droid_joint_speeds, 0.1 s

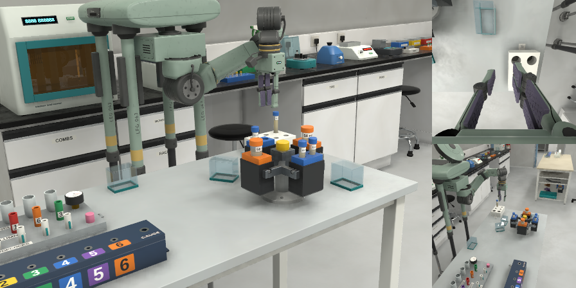R joints -89 107 60 124 58 104 47, 534 122 989, 0 0 -100, -100 1 0, 31. Torso joints 591. Base. Camera 1645 -842 1302, -79 54 -29, 57 82 -4

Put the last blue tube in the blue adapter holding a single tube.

[-0.90, -0.07, 0.03, 0.22, 0.03, -0.09, 0.73, 0.74, 0.007, 0.000, 0.000, 0.00]
